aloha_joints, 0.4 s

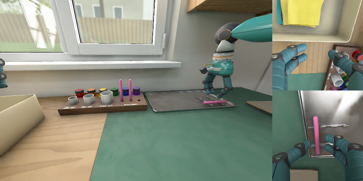R joints 62 72 -51 81 77 -92 27, 499 -455 67, -1 -15 -99, 100 -9 0, 26, tips 0 -22 146, 12 21 147, -12 21 147. L joints 103 81 -91 116 -85 72 56, 446 264 163, 18 -1 -98, 98 0 18, 42, tips 0 30 145, 12 -29 147, -12 -29 147. Torso joints 481. Base. Head -12 22. Camera 199 -19 234, 91 -19 -37, -21 -98 0
[1.802, 1.410, -1.591, 2.031, -1.485, 1.255, 0.986, 0.33, 0.000, 0.030, 0.145, 0.012, -0.029, 0.147, -0.012, -0.029, 0.147, 1.077, 1.252, -0.891, 1.414, 1.343, -1.597, 0.466, 0.21, 0.000, -0.022, 0.146, 0.012, 0.021, 0.147, -0.012, 0.021, 0.147, 0.481, 0.000, 0.000, 0.000, -0.209, 0.383]

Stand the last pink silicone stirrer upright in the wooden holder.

[1.802, 1.410, -1.591, 2.031, -1.485, 1.256, 0.986, 0.33, 0.000, 0.030, 0.145, 0.012, -0.030, 0.147, -0.012, -0.029, 0.147, 1.073, 1.251, -0.938, 1.409, 1.328, -1.559, 0.461, 0.21, 0.000, -0.022, 0.146, 0.012, 0.021, 0.147, -0.012, 0.021, 0.147, 0.481, 0.000, 0.000, 0.000, -0.209, 0.385]
